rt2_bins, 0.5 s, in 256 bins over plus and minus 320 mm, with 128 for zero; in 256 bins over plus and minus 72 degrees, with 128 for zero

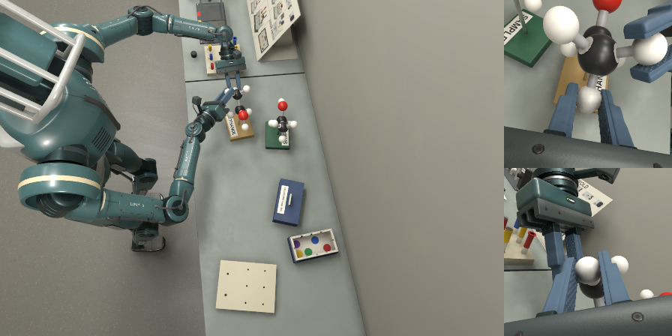R 509 204 195, 64 77 0, 56 -46 69, 24. L 539 241 143, 11 -76 -64, -99 -14 0, 24. Base. Camera 431 -539 1292, 11 36 -93, 99 -13 6

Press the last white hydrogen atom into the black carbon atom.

0 128 127 128 128 128 128 166 128 128 128 128 128 128 254 128 128 128
